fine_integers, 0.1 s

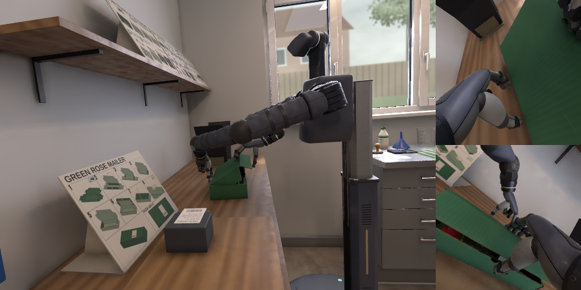R 398 -78 133, 39 2 -92, 92 6 39, 81, tips 15 -1 125, 21 96 126, 4 94 125, -12 93 122, -27 94 108. L 586 -63 64, -10 0 -99, -12 99 1, 70, tips 15 -4 125, 24 -89 125, 6 -89 125, -9 -40 66, -22 -39 59. Base. Camera 340 1214 393, 15 -98 -13, -99 -14 -8
39840,-7757,13329,19434,20631,4213,8135,1470,-129,12550,2072,9602,12622,399,9408,12524,-1223,9269,12157,-2748,9374,10755,58597,-6343,6423,1869,-30318,-43,7045,1539,-379,12480,2391,-8923,12540,648,-8925,12523,-944,-4000,6566,-2159,-3889,5910,0,0,0

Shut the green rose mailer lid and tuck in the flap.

39837,-7770,13316,19426,20631,4227,7553,1475,219,12584,2078,9420,12624,400,9128,12525,-1225,9042,12158,-2748,9174,10855,58594,-6342,6429,1870,-30319,-43,7035,1520,-386,12483,2377,-8877,12541,645,-8940,12524,-944,-4001,6571,-2145,-3890,5919,1,4,0
